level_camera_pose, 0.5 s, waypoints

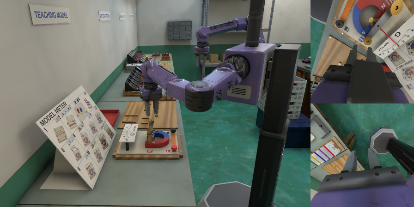R 307 313 1565, 0 100 0, 93 0 -37, 35. L -27 429 1020, 0 100 0, -92 0 -40, 31. Base. Camera 558, -1 35 94, 100 2 0
R577578641500600500593500463035 L493607505500600500408500460031 B500500500

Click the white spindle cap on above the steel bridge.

R577578642500600500593500463035 L498622553500600500429500429031
